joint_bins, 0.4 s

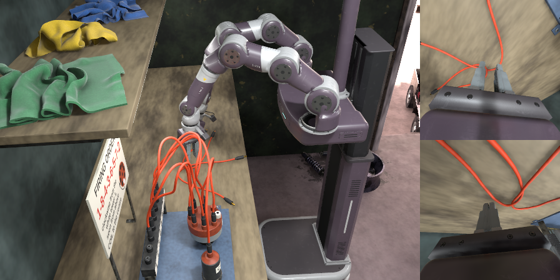R joints -8 49 33 80 -68 -12 42, 539 -78 885, 35 25 -90, -58 81 0, 1. L joints -15 52 12 85 -5 28 -44, 512 74 939, 6 2 -100, 89 46 6, 23. Torso joints 816. Base. Camera 409 1219 1831, 2 -81 -58, -100 2 -6

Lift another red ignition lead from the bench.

128 129 127 128 127 128 129 15 131 178 110 70 142 162 62 63 128 128 128 128
